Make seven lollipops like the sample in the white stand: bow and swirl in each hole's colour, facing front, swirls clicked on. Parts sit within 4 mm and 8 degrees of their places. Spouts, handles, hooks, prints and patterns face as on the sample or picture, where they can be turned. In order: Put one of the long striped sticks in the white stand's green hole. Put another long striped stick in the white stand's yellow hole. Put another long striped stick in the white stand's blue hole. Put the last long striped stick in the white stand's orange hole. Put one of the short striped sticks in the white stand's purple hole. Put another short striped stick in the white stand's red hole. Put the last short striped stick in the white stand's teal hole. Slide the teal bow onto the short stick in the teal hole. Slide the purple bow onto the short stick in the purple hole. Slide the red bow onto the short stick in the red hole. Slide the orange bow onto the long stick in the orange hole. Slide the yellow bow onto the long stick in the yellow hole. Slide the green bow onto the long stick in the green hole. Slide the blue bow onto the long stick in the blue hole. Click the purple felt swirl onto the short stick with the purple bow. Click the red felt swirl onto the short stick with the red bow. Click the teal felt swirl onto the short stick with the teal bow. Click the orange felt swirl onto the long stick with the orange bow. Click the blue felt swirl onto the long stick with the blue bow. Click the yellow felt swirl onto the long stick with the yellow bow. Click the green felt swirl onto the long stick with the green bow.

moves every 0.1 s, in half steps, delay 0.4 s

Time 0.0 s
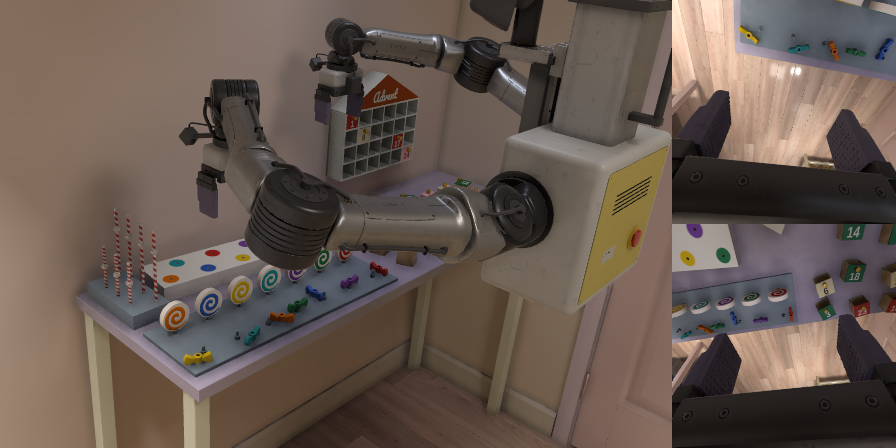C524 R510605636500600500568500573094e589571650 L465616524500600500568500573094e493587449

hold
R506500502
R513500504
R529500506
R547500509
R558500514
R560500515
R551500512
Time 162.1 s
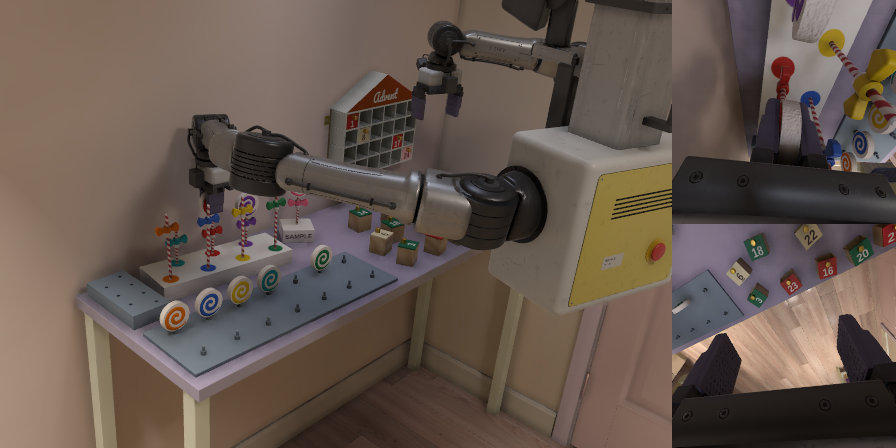C524 R568605656500600500587500550094e649570654 L443655604501600500566499425012e476598530

L502528501
L500530500
L500528500498500501500
L502524499
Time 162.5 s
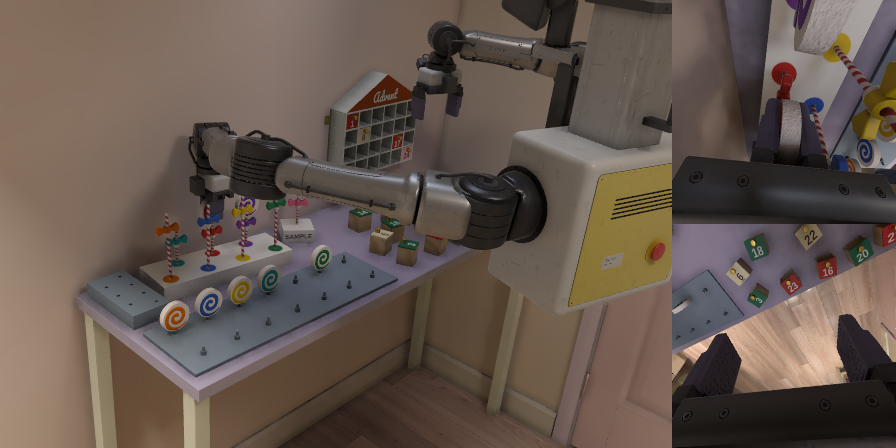C524 R568605656500600500587500550094e649570654 L443659604500600501565501424012e476600530

L503508497e500496500
L504492495e500486494
L501490496e499490496
L498492499e501494498
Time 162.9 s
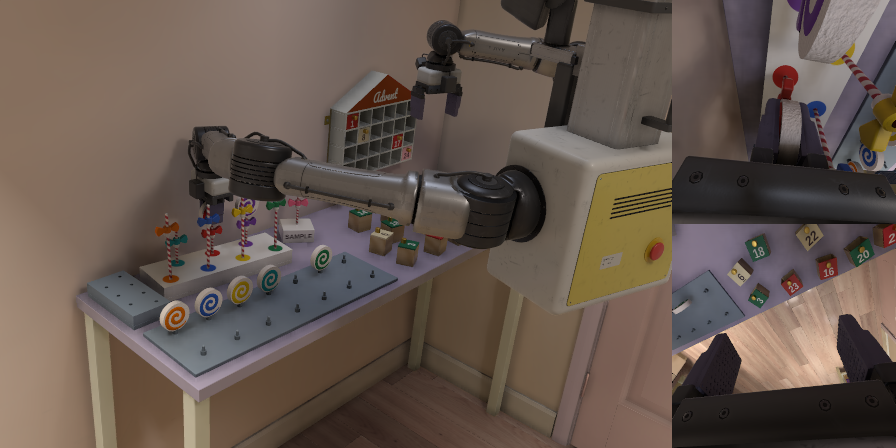C524 R568605656500600500587500550094e649570654 L443660605500600500565500424012e476601531

hold
hold
hold
L498500499500500500509
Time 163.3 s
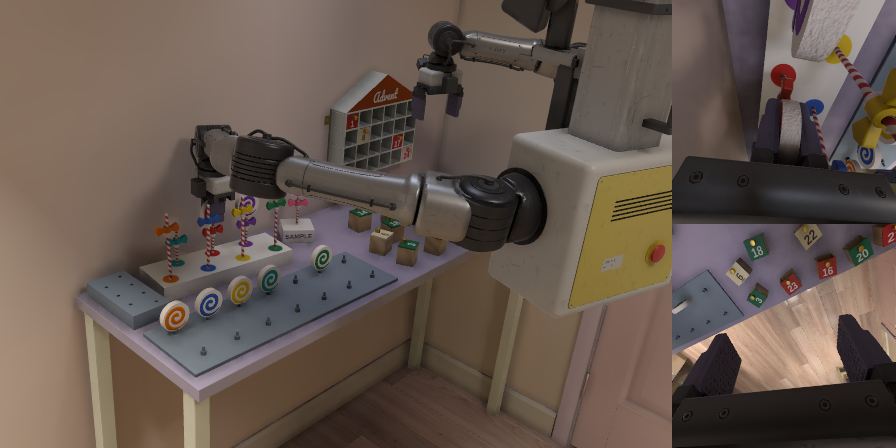C524 R568605656500600500587500550094e649571654 L443659604499600500565501424012e476599530

L496500499501500498509
L498502499501500498509
L498504499500500500509
L500502500499500502509
L500500500499500502509
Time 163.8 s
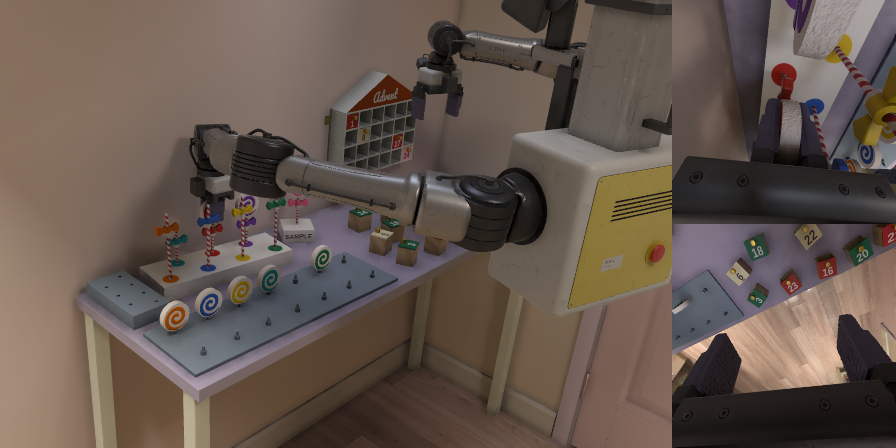C524 R568605656500600500587500550094e649571654 L443659604500600500565500424012e476599530

L498500499500500500509
L498500499500500500510
L500500500500500500504
L500500500500500500515
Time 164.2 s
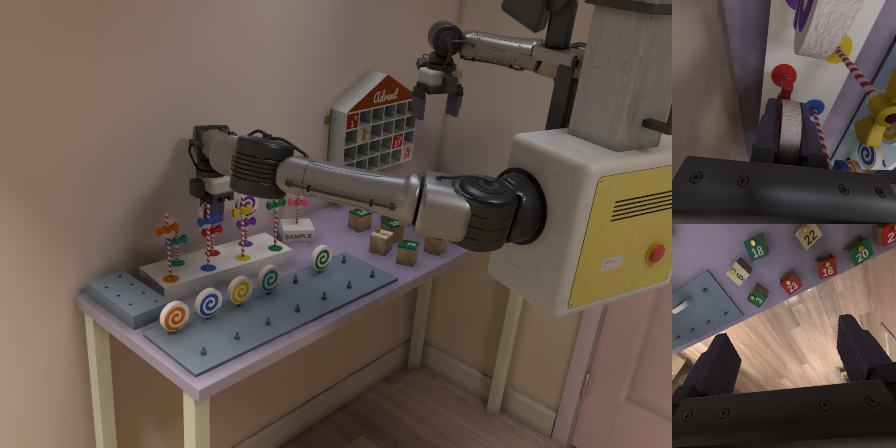C524 R568605656500600500587500550094e649571654 L443659604500600500565500424012e476599530

L500498500
L500492500
L500480500
L500466500
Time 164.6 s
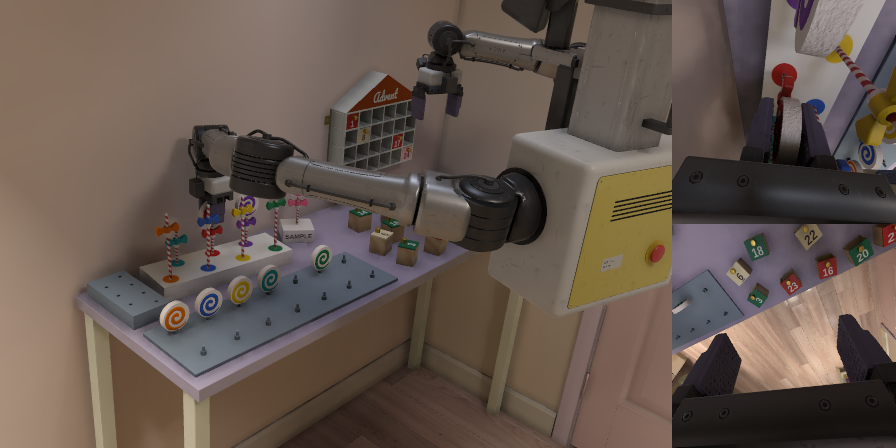C524 R568605656500600500587500550094e649571654 L443659604500600501565500424016e476599530

L500448500
L500438500
L500442500
L503450497500500500497
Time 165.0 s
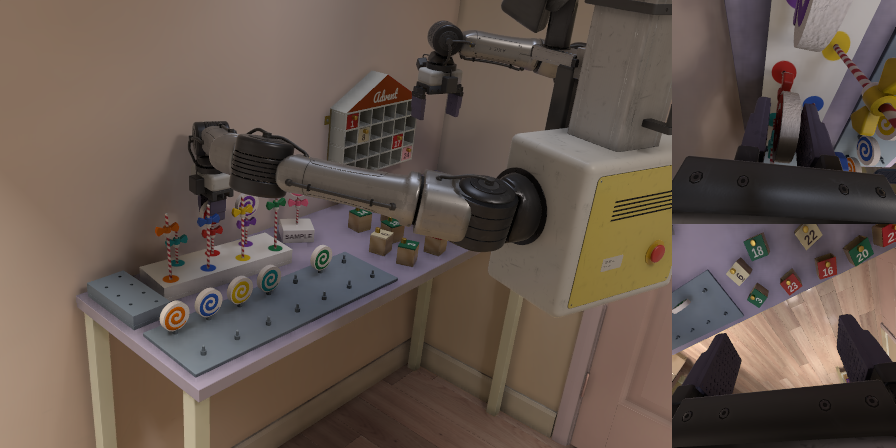C524 R568605656500600500587500550094e649571654 L443655604500600501565500424036e476598530

L522456481500498500496
L541464464500496500500
L547482457e491486442
L544500460498498499500
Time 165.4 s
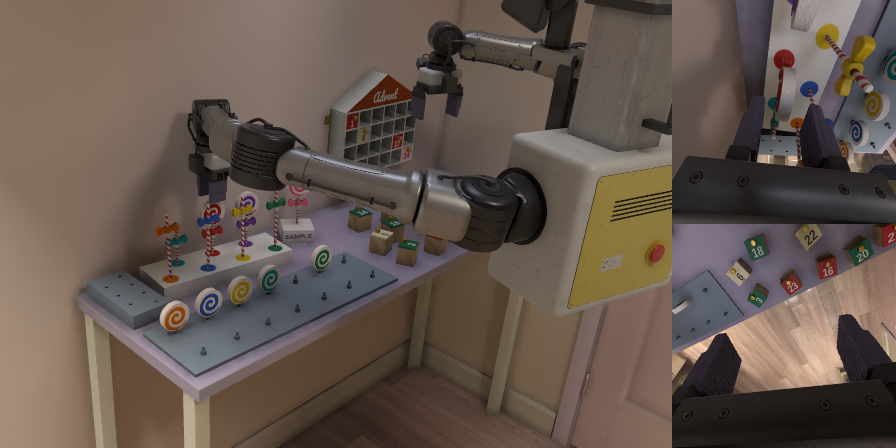C524 R568605656500600500587500550094e649571654 L443643604500600501565500424036e476593529

L541508464498498499497
L541508464501498498500
L541510464501498498500
L539514465498496499500
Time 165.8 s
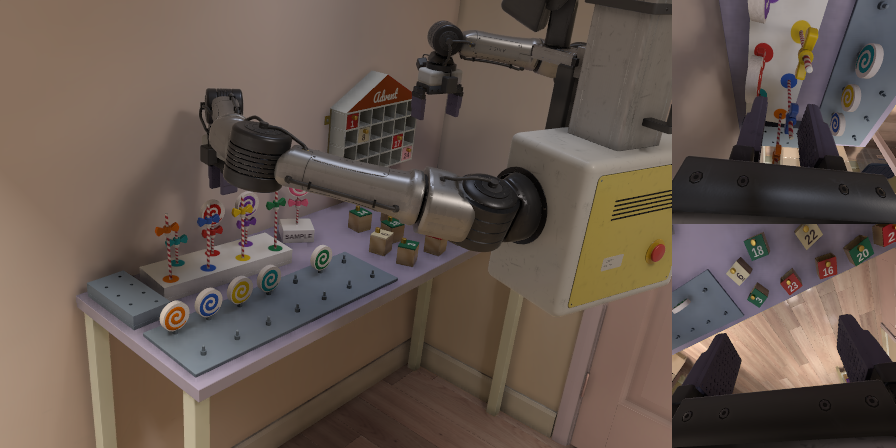C524 R568605656500600500587500550094e649570654 L452638596500600501567501425032e475591517

L539516465
L541520464500498500500
L550538454500496500500e502512449
L559556446
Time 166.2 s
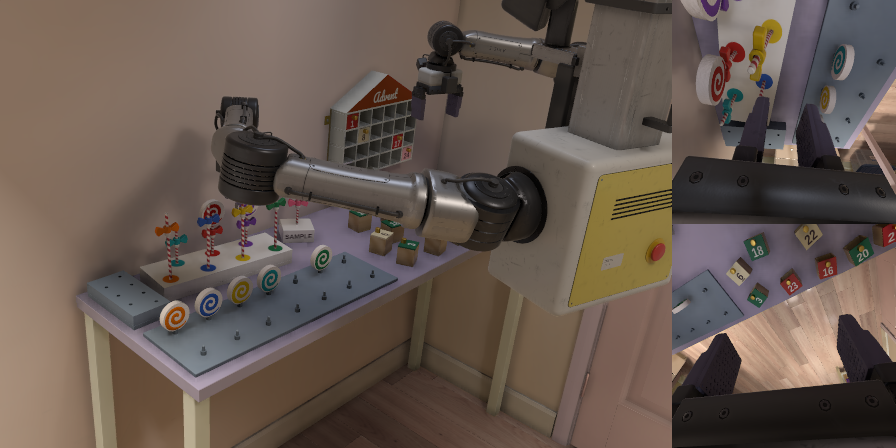C524 R568605656500600500587500550094e649570654 L461641588500600500568500427029e475593507

L553574452501496498500
L538586467501494498500
L522576481
L510558492500498500500
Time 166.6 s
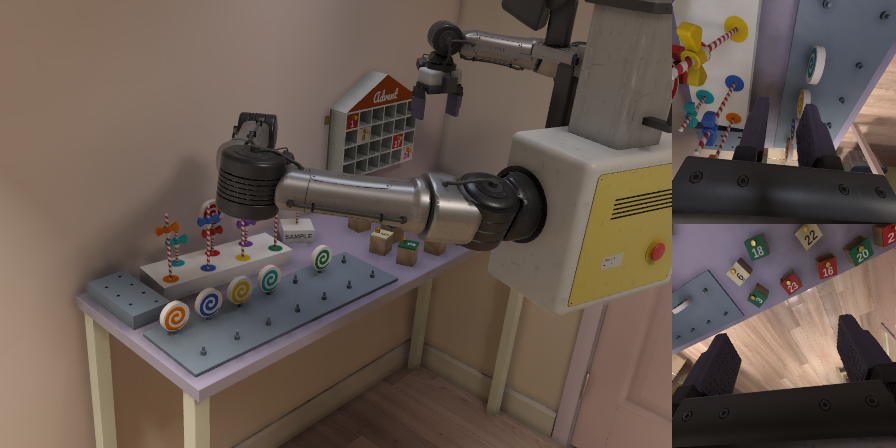C524 R568605656500600500587500550094e649570654 L472649579499600500570501428029e475596497

L502534499
L500514500
hold
hold
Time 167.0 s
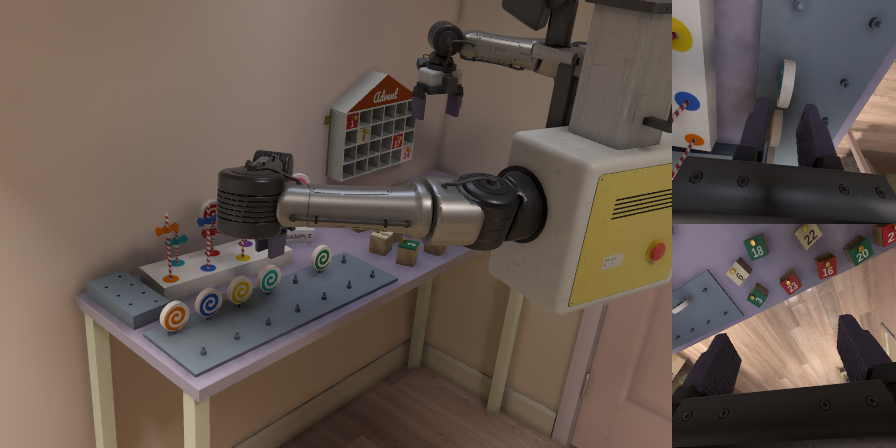C524 R568605656500600500587500550094e649570654 L478665574500600500572500431029e475601494

L500508500
L499520502
L500536500
L500548500
L500554500e500506515
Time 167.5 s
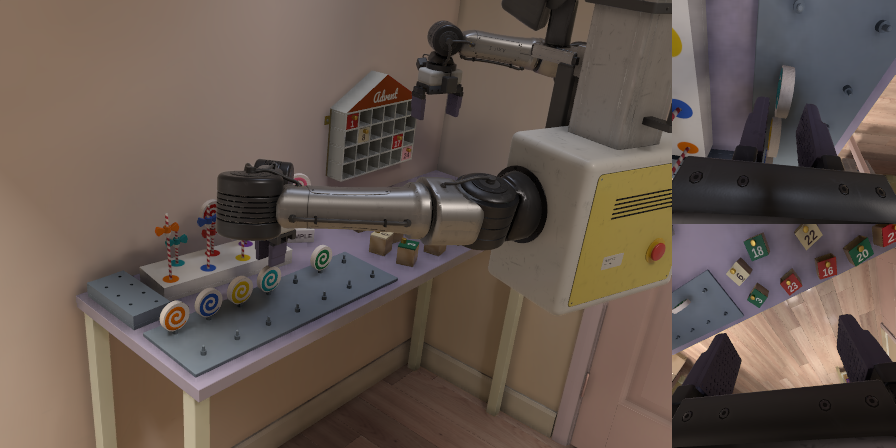C524 R568605656500600500587500550094e649570654 L478667574500600500572500431029e475602494

L500550500
L500538500
L500526500
hold
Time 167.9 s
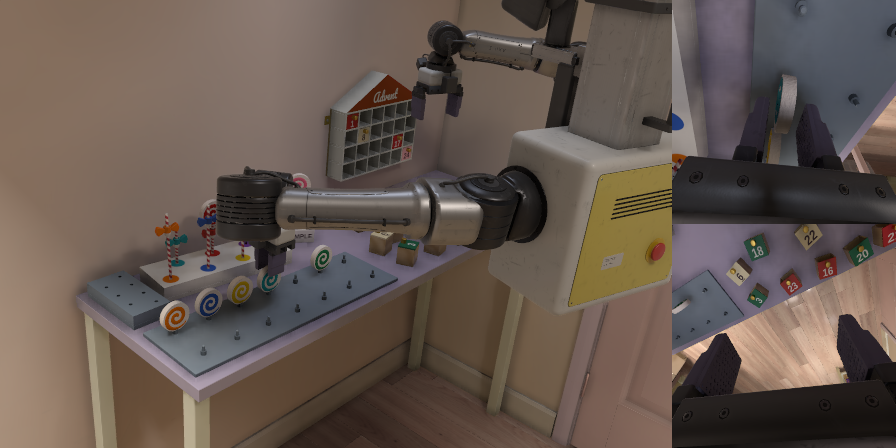C524 R568605656500600500587500550094e649570654 L478675574500600500572500431029e475604497

L500502500
L500500500500500500480
hold
hold
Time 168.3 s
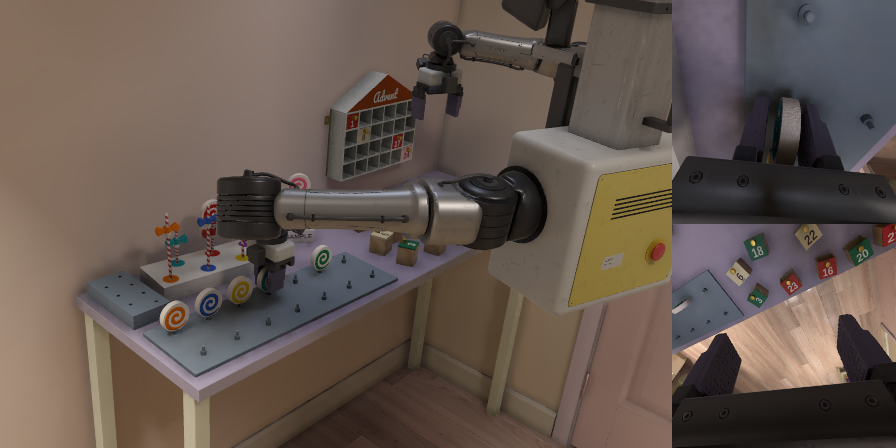C524 R568605656500600500587500550094e649570654 L478683574500600500572500431029e475605498

hold
hold
hold
hold
L500500500500500500497
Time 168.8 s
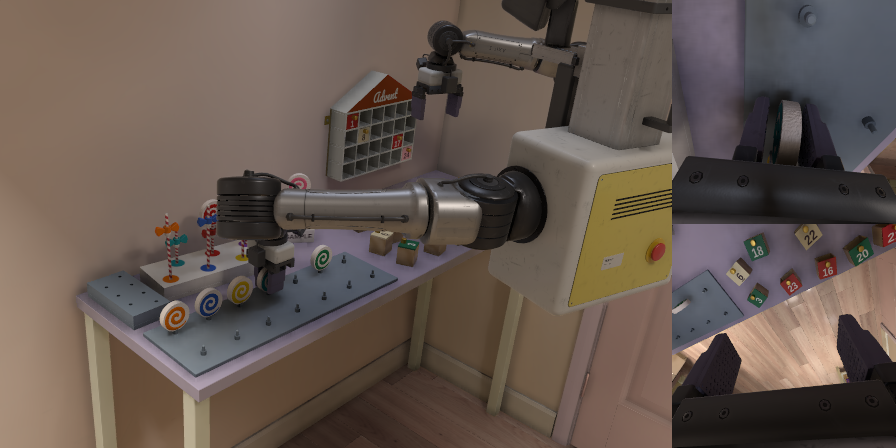C524 R568605656500600500587500550094e649570654 L478683574500600500572500431022e475605498

L500498500500500500497
L500492500500500500497
L500486500500500500497
L498474499500500500497
L498460499500500500497
L498440499500502500497
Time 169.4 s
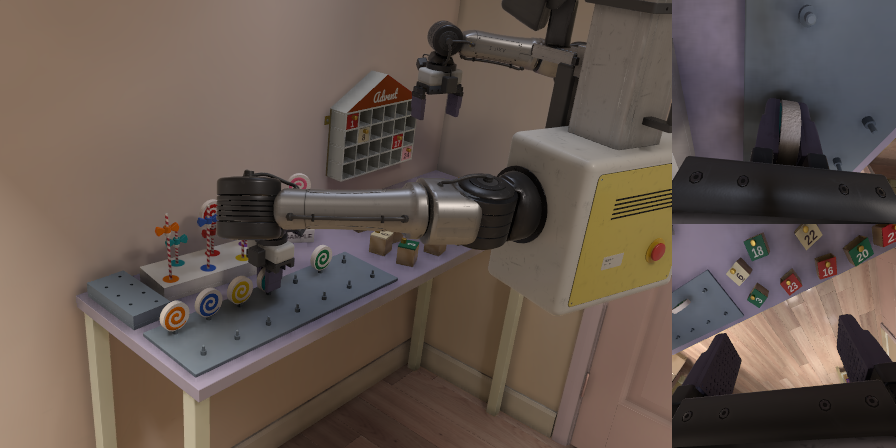C524 R568605656500600500587500550094e649570654 L478682574500600500572500431012e475605498

L495424503500502500497
L484412506500502500497
L475402510498502499497e502474494
L458402515498502499497e501470504
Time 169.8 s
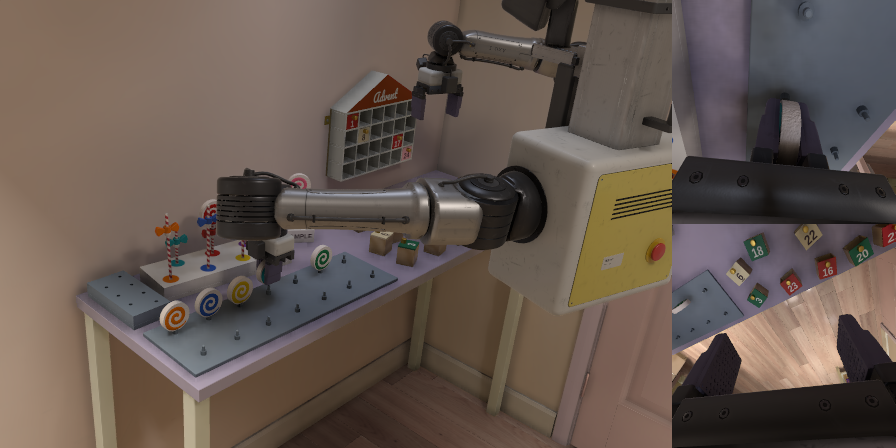C524 R568605656500600500587500550094e649570654 L478675574500600500572500431012e475603495

L445410520500504500497e500470515
L433422525500504500497
L422434528500504500497
L412448532500502500497
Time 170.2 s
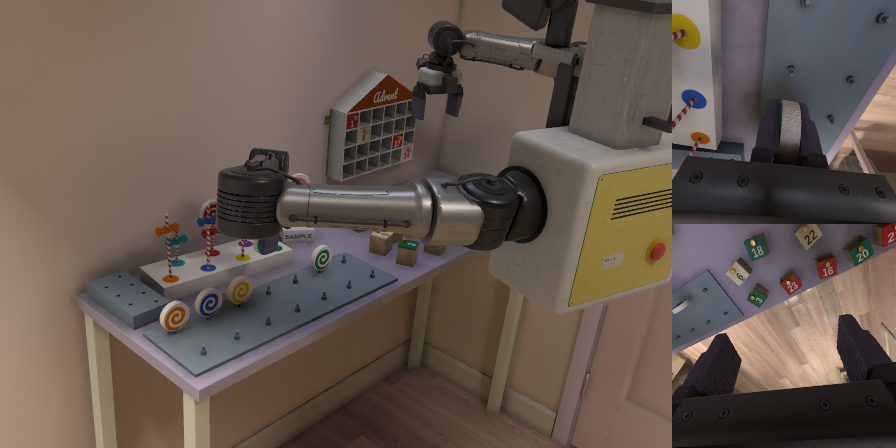C524 R568605656500600500587500550094e649570654 L474655575500600500571500429012e475598494

L406458532500502500505
L404470534499504502500
L401486535
L407518535499504502500e506500576
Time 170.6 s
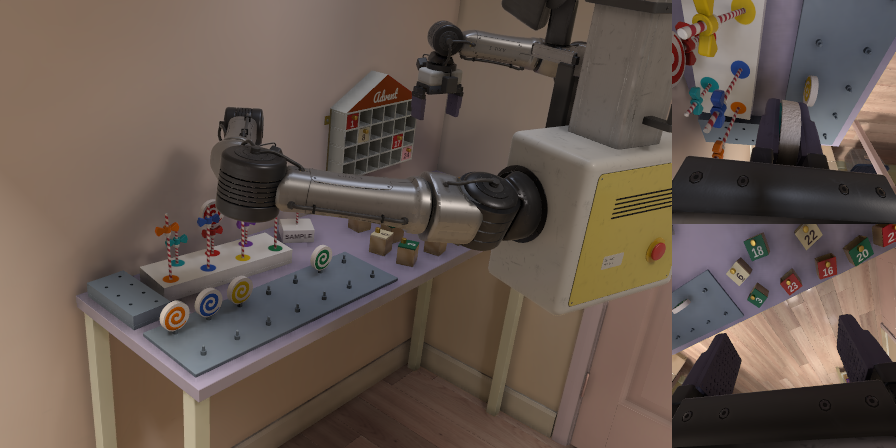C524 R568605656500600500587500550094e649570654 L458639580501600500569500427012e475593502

L419548530e509510573
L450562517501502502500
L477564508501502502500
L491550502
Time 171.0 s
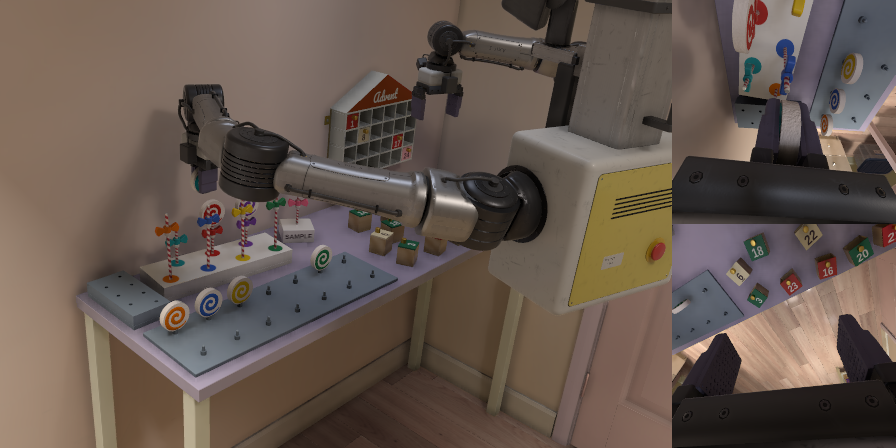C524 R568605656500600500587500550094e649570654 L437634587501600500567499426012e475591517

L498528499
L500512500
hold
hold
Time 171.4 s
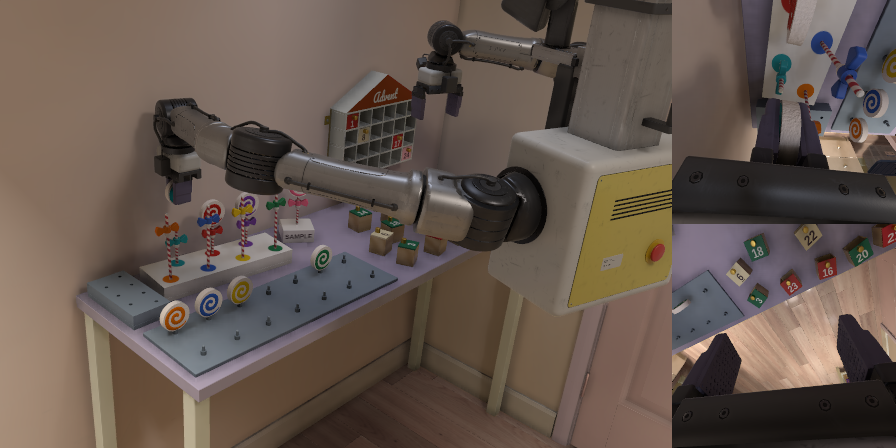C524 R568605656500600500587500550094e649570654 L428646590500600500565500424012e475596524

hold
L495516496
L491530493
L493532494
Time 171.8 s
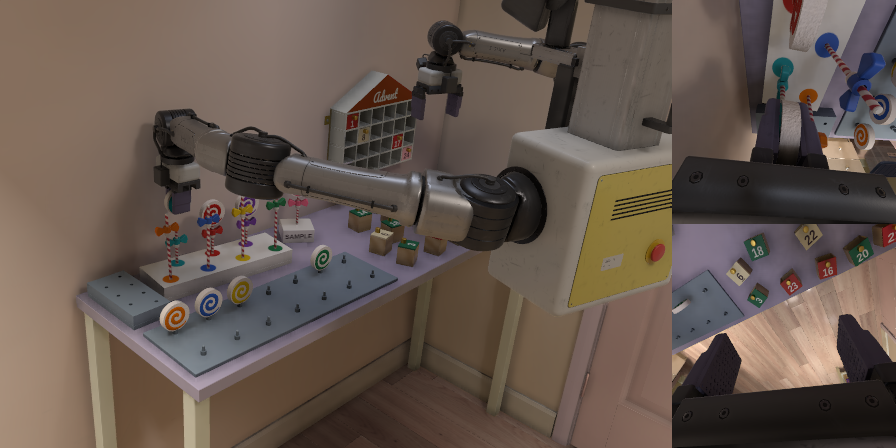C524 R568605656500600500587500550094e649570654 L427649590500600500566500424012e475597524

L499524498
L500518500
L500518500
L500520500
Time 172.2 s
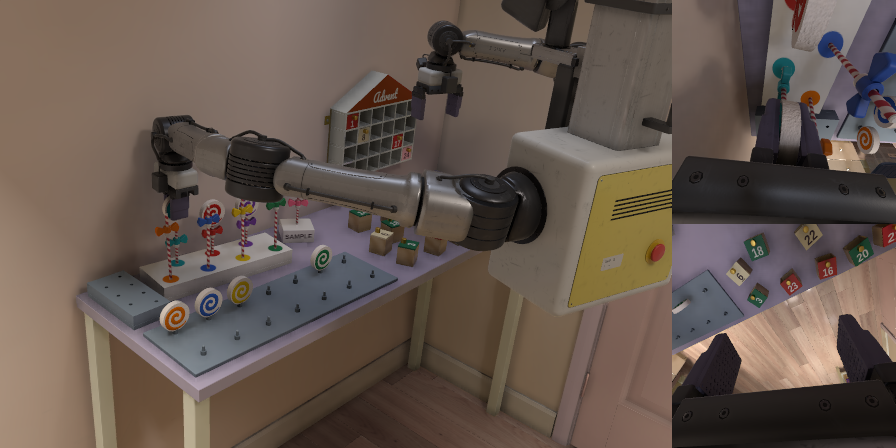C524 R568605656500600500587500550094e649570654 L426654589500600500566500424012e475599524

L500522500
L499528502
L499532502
L502526499
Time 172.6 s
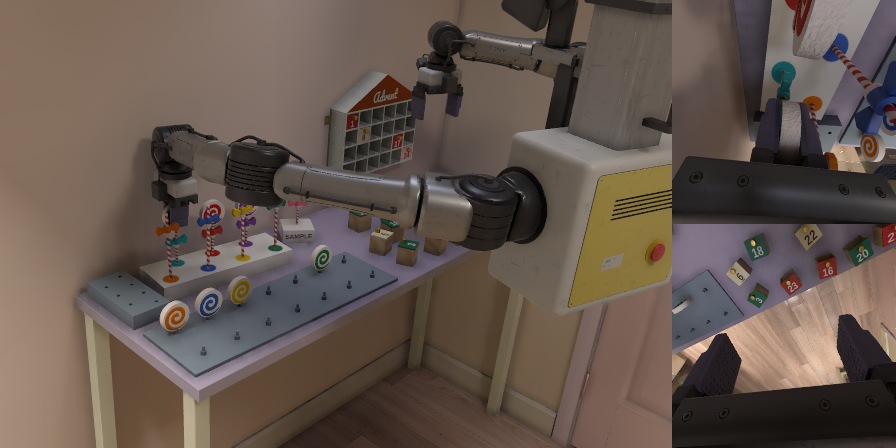C524 R568605656500600500587500550094e649570654 L426658589500600500566500424012e475601525

L505524497
L505508497499502502500e501494498
L503492497
L501488498
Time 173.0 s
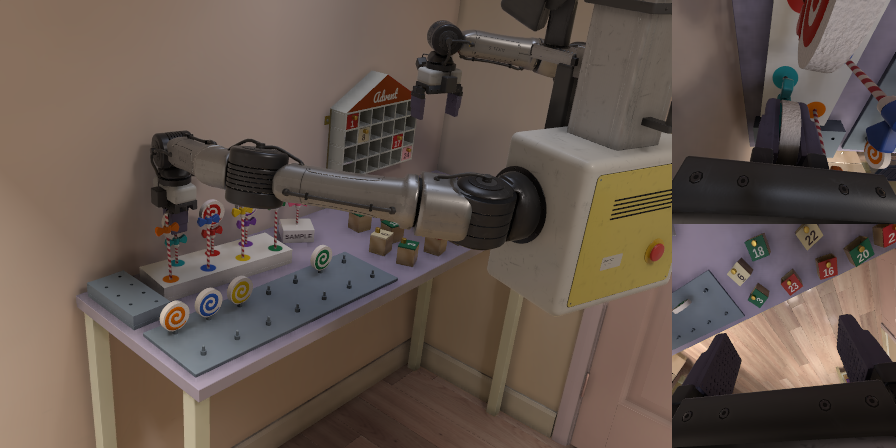C524 R568605656500600500587500550094e649570654 L426660590501600500566500424012e475602526

hold
hold
hold
L500502500500500500509
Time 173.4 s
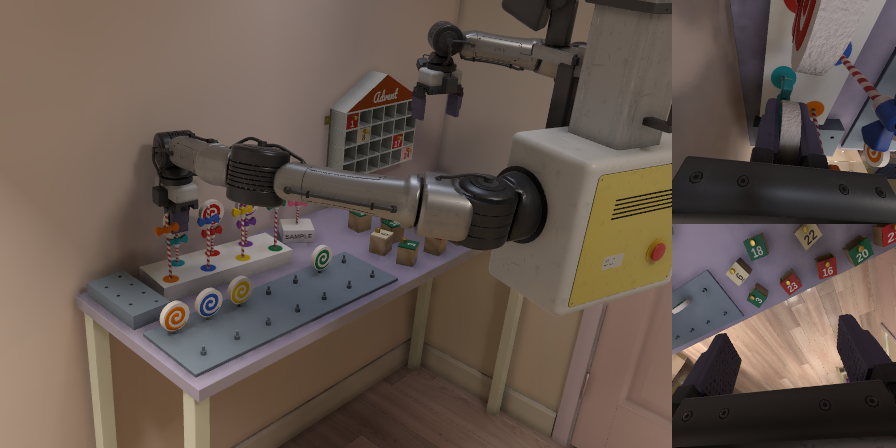C524 R568605656500600500587500550094e649570654 L426659590500600500565500424012e475601525

L500502500500500500509
L500504500500498500509
L500504500500500500509
L500502500500500500509
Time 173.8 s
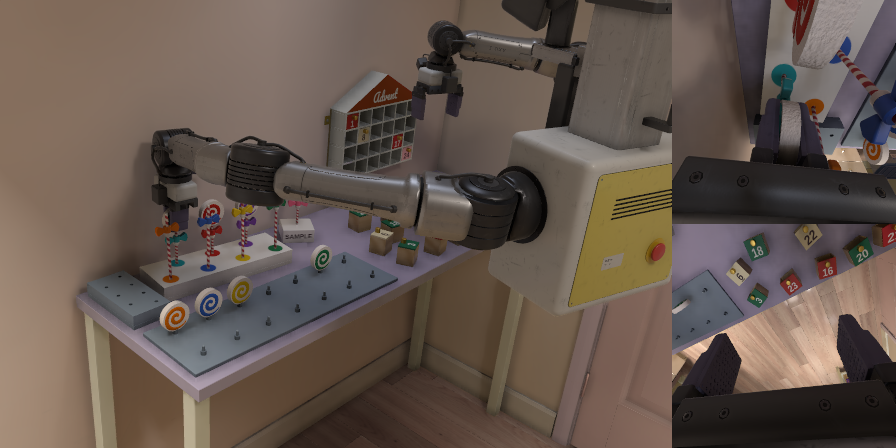C524 R568605656500600500587500550094e649570654 L426659590500600500565500424012e475601525

L500500500500500500509
L500500500500500500509
L500500500500500500510
L500500500500500500504
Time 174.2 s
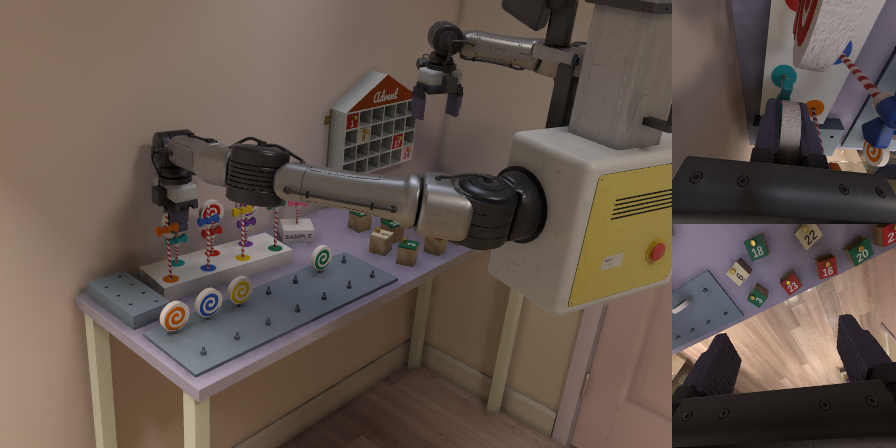C524 R568605656500600500587500550094e649570654 L426660590500600500565500424012e475601525

L500500500500500500516
L500498500
L500492500
L500480500
L500464500
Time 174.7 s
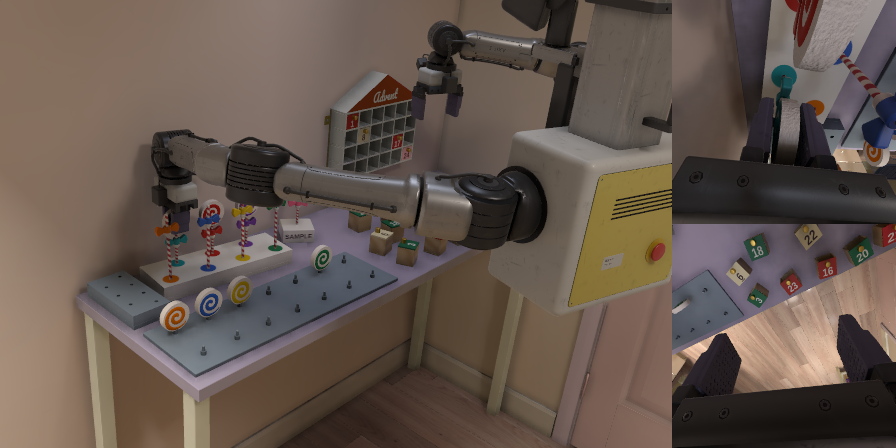C524 R568605656500600500587500550094e649570654 L426660590500600500565500424022e475601525

L498448499
L498438499
L500442500
L501450498500500500497
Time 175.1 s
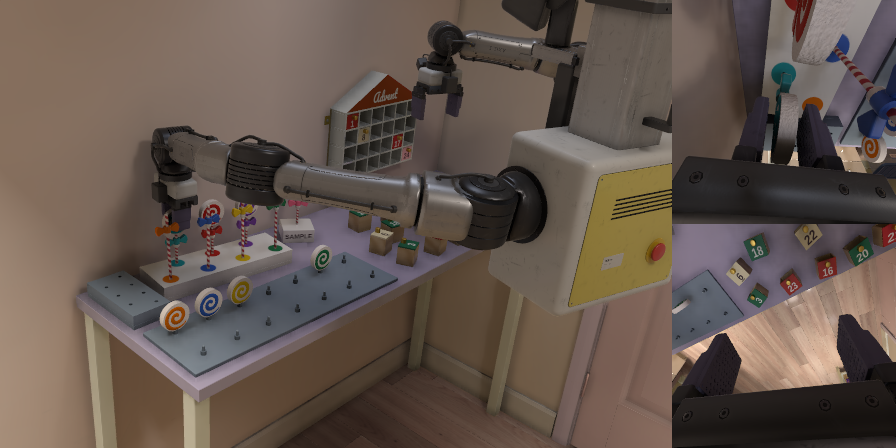C524 R568605656500600500587500550094e649570654 L426655590500600500565500424036e475599525

L502448484e501472480
L506446462500498500496
L510462434500496500500
L516486413500496500497
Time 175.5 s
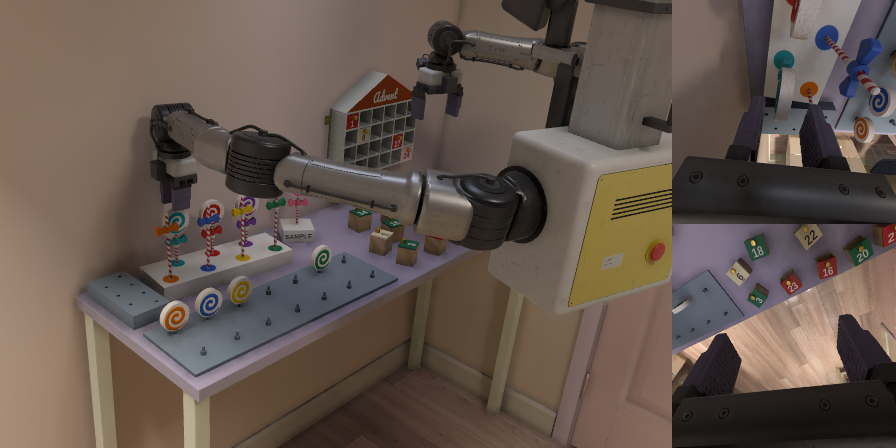C524 R568605656500600500587500550094e649570654 L426643589500600500565500424036e475595524

L518506403501496498500
L517516401
L516522405500496500500
L515528407
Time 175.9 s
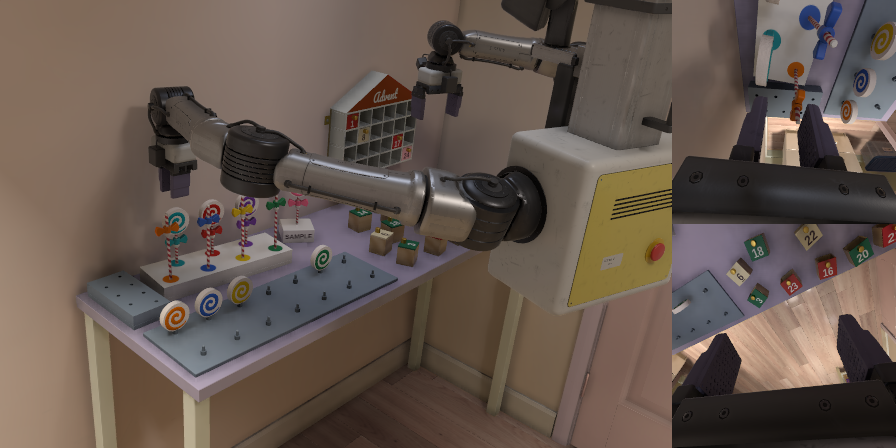C524 R568605656500600500587500550094e649570654 L428635576499600500567501426029e475592509

L517536409498496499500
L516542411
L515552417501496498500
L513562425
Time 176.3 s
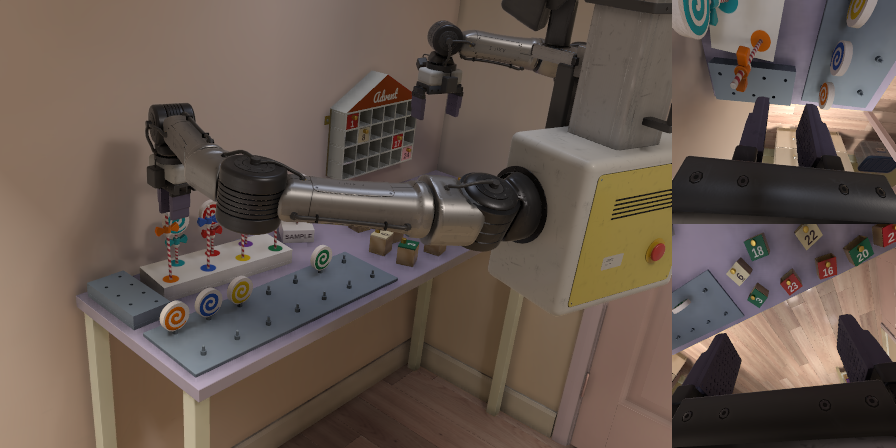C524 R568605656500600500587500550094e649570654 L433639556499600501569501427029e477598487

L510572441500496500500
L507576458
L503568476
L501550490
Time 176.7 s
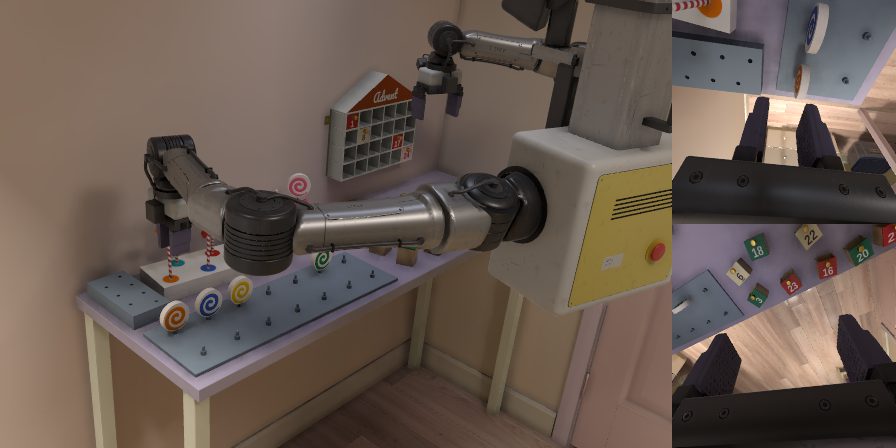C524 R568605656500600500587500550094e649570654 L436651537500600501571500429029e483605470

L501528498500498500500
L500514500
hold
hold
